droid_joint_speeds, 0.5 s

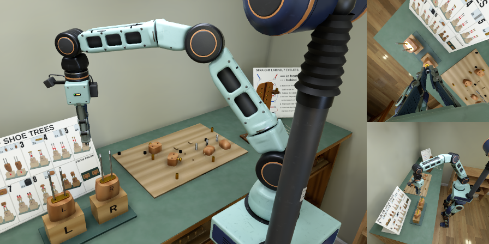R joints -23 34 22 67 -12 81 -21, 495 337 339, 0 0 -100, 90 -43 0, 11. Torso joints 438. Base. Camera -309 594 811, 69 -55 -47, -61 -79 3

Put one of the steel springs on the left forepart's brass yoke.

[-0.47, 0.42, 0.00, -0.79, -0.12, 0.37, 0.18, 1.00, 0.000, 0.000, 0.000, 0.000]
